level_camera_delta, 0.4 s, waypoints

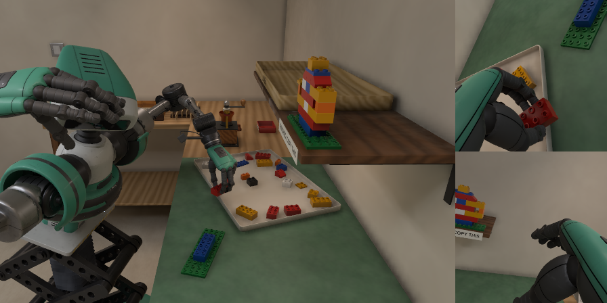R -193 157 470, 65 70 30, 76 -59 -27, 96, tips 15 -12 123, 21 106 124, 4 106 125, -13 107 122, -28 104 102. L -21 555 1018, -2 100 2, -65 -2 76, 25, tips 15 -26 124, 23 -67 125, 5 -66 125, -10 -41 57, -21 -41 52. Base. Camera 621, 0 39 92, 100 -1 0

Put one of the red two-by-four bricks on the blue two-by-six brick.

R500500500500500500500i500500500m500500500r500500500 L489502378500462498485t504466486i498517494m500518492r499499499l500500500 B500500500
